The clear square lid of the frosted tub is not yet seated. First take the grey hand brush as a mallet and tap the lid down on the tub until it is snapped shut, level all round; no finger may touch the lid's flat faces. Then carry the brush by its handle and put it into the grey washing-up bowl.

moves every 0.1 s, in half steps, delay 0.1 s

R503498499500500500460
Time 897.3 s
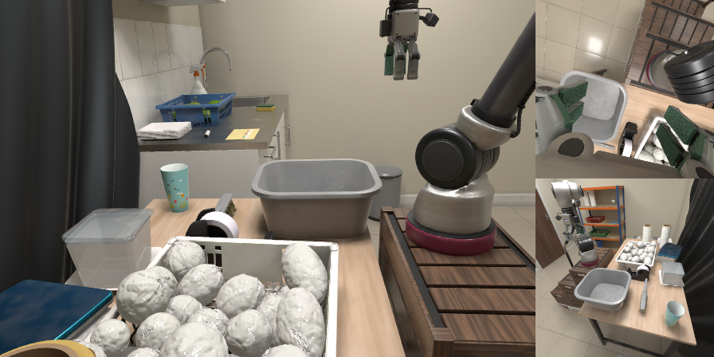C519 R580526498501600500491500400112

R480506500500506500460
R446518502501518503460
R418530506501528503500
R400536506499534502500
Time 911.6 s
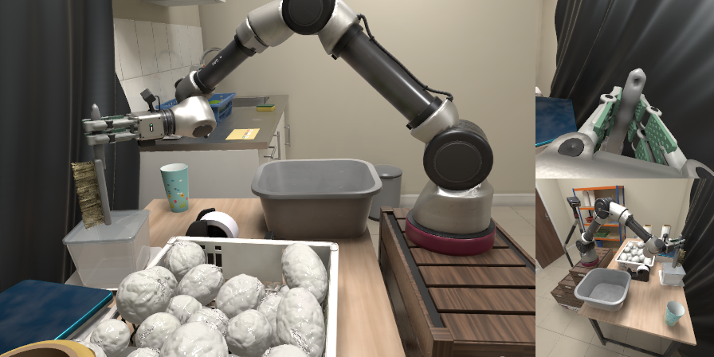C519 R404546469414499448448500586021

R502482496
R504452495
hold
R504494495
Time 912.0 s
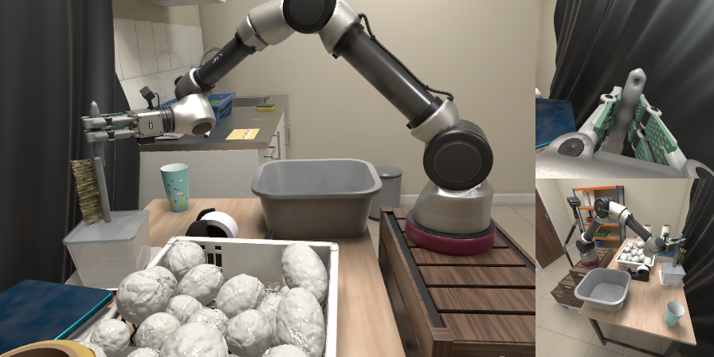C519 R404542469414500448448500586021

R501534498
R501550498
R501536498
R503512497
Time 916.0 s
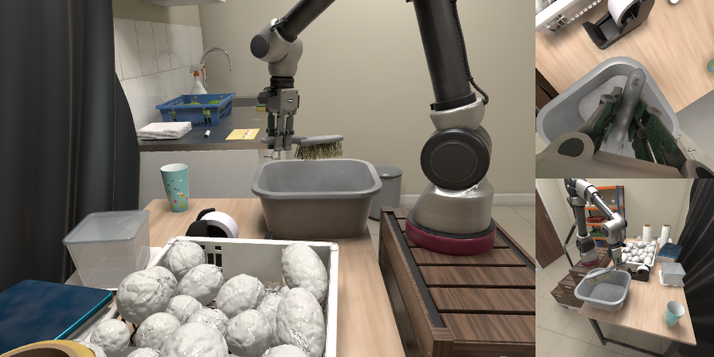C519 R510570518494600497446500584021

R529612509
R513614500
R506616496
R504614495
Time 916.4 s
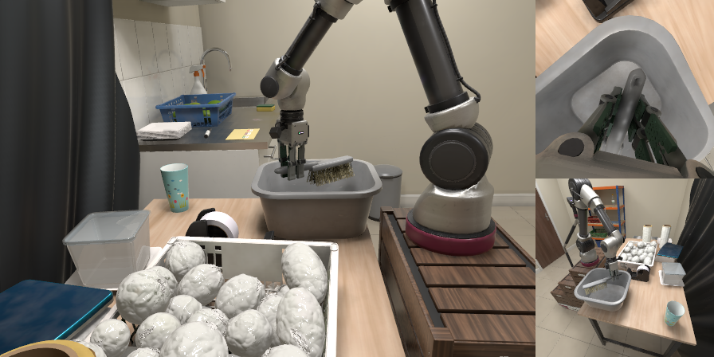C519 R516593521499600499445500584021

R504598495
R504578495
R506554496
R506534496
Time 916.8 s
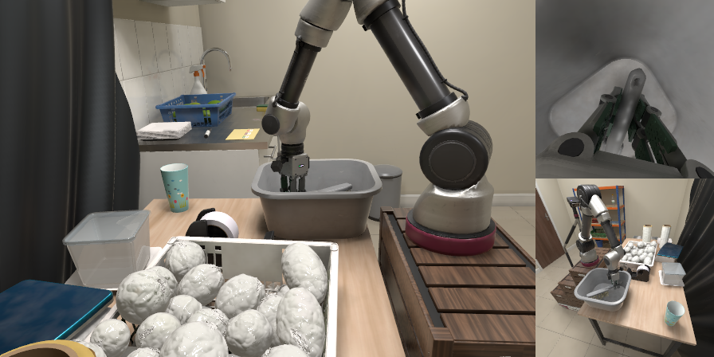C519 R516616521499600499445500584021

R504514495
hold
hold
hold
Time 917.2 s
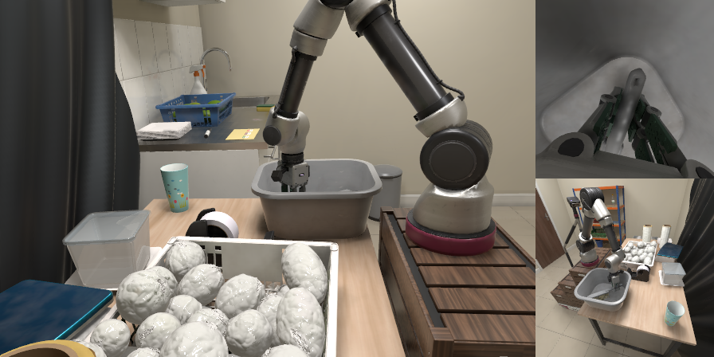C519 R517619521500600500445500584021

R501496498500500500500
hold
hold
hold
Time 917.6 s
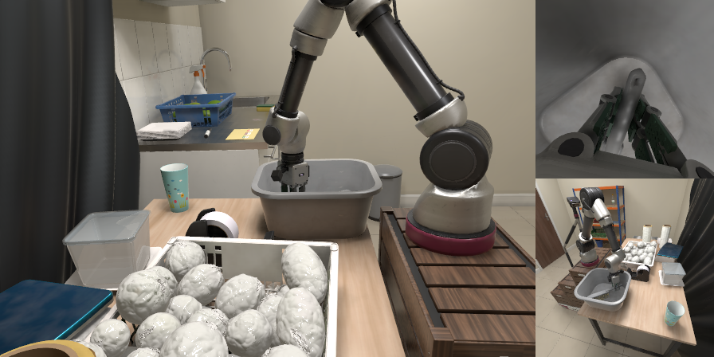C519 R516619521500600500445500584021

R501496498500500500500
hold
hold
hold
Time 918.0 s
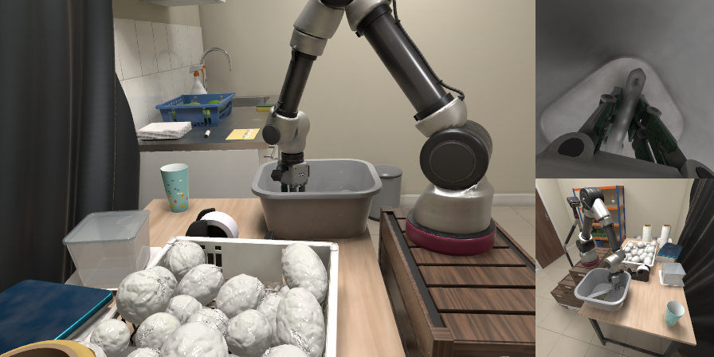C519 R516619521499600500445500584021

hold
R503498499500500500529
hold
hold
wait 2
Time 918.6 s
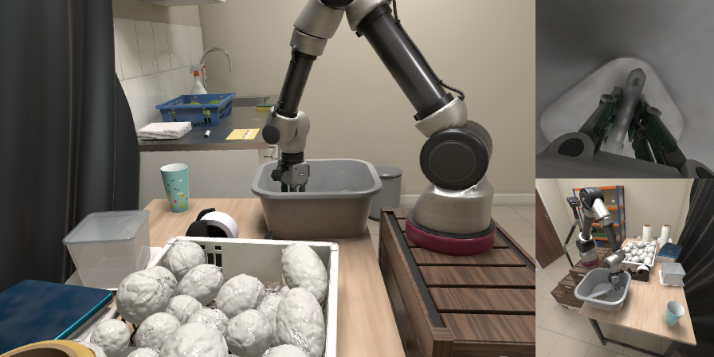C519 R516619521499600500445500584023

hold
hold
hold
R502478496501500498500
R504446495
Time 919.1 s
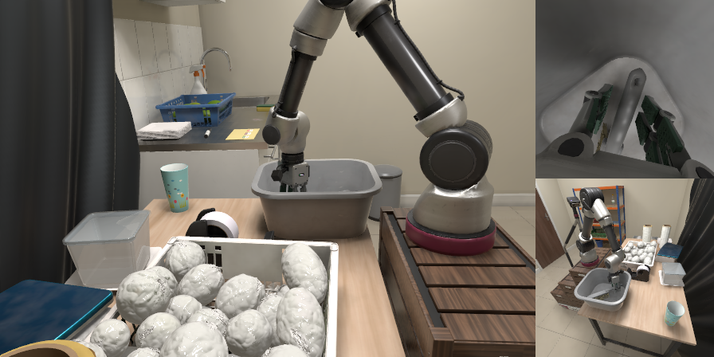C519 R516618521500600500445500584050

R503412497
R503392497
R503380497
R501378498
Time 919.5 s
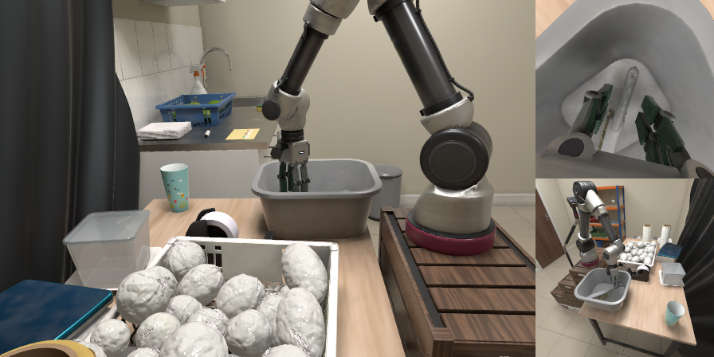C519 R517597520500600500445500584050

R501390498
R503410499
R503438499
R501470498
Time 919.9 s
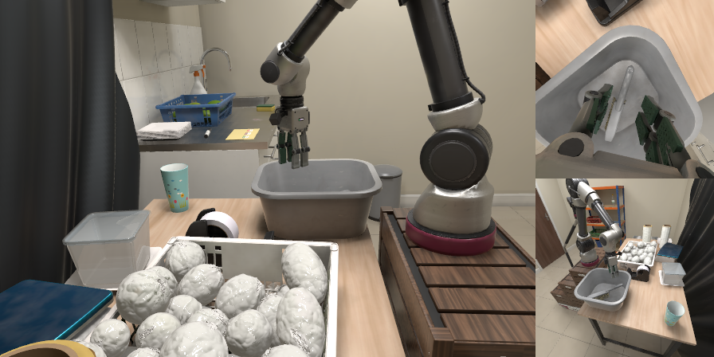C519 R517578521500600500445500584050

hold
hold
hold
hold
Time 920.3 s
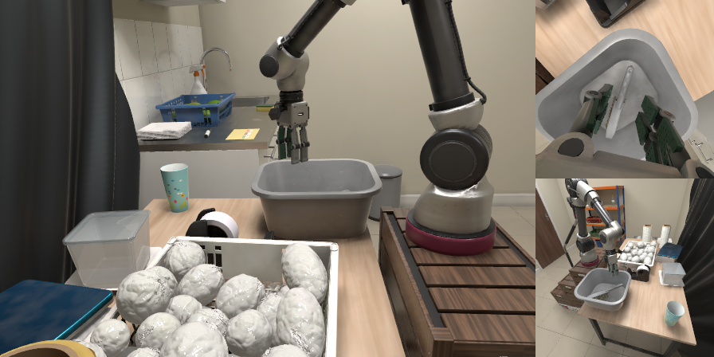C519 R517578520500600500445500584050

hold
hold
hold
hold
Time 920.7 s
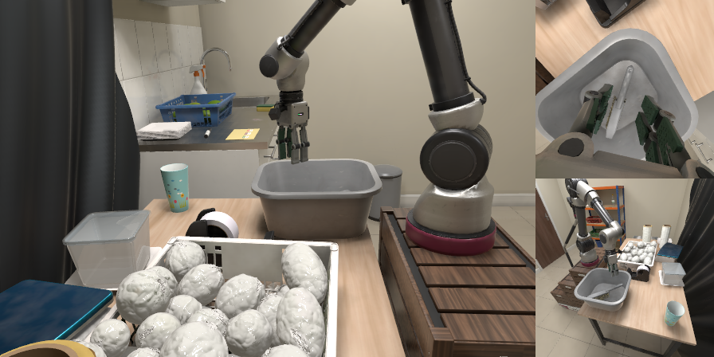C519 R517578520500600500446500584050

hold
hold
hold
hold
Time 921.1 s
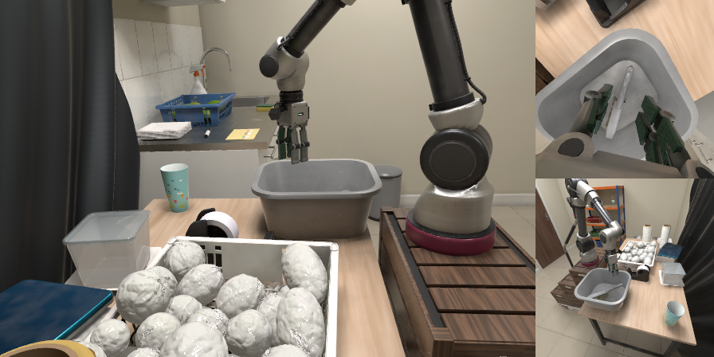C519 R517578520500600500446500584050

done
